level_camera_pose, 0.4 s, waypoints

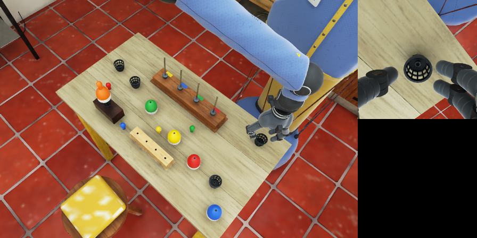R 345 918 424, 0 100 0, 100 0 5, 51, tips 0 -39 176, 15 35 178, -15 35 178. Base. Camera 992, 2 88 47, 100 -2 0
R586730356500600500600500505051t500500500i500500500m500500500 B500500500

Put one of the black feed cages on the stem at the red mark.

R586731356500600500600500505054i500503500m500503500
